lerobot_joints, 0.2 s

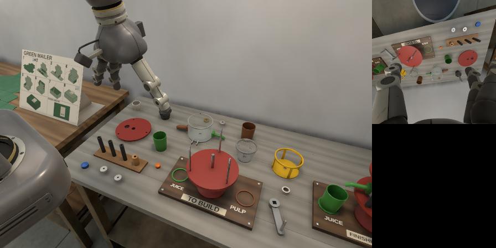R joints -30 -11 -27 143 -20 45 -93, 389 0 383, 15 0 -99, 0 100 0, 152, tips 0 -93 176, 30 124 157, 0 90 178, -30 124 157. Torso joints 904. Base. Camera 98 -404 658, 60 51 -61, 63 -77 -3
{"j1.pos": -29.5, "j2.pos": -10.9, "j3.pos": -27.5, "j4.pos": 143.0, "j5.pos": -20.0, "j6.pos": 44.5, "j7.pos": -93.2, "grip.pos": 100, "thumb_x.pos": 0.0, "thumb_y.pos": -92.6, "thumb_z.pos": 175.9, "index_x.pos": 30.3, "index_y.pos": 124.4, "index_z.pos": 157.1, "middle_x.pos": 0.0, "middle_y.pos": 90.2, "middle_z.pos": 178.2, "ring_x.pos": -30.3, "ring_y.pos": 124.4, "ring_z.pos": 157.1, "t1.pos": 904.2, "forward.pos": 0.0, "left.pos": 0.0, "turn_left.pos": 0.0}

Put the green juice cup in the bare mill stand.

{"j1.pos": -29.5, "j2.pos": -11.2, "j3.pos": -27.4, "j4.pos": 142.8, "j5.pos": -20.3, "j6.pos": 45.1, "j7.pos": -93.2, "grip.pos": 100, "thumb_x.pos": 0.0, "thumb_y.pos": -92.3, "thumb_z.pos": 176.1, "index_x.pos": 30.3, "index_y.pos": 125.0, "index_z.pos": 156.6, "middle_x.pos": 0.0, "middle_y.pos": 90.1, "middle_z.pos": 178.2, "ring_x.pos": -30.3, "ring_y.pos": 125.0, "ring_z.pos": 156.5, "t1.pos": 893.5, "forward.pos": 0.0, "left.pos": 0.0, "turn_left.pos": 0.0}
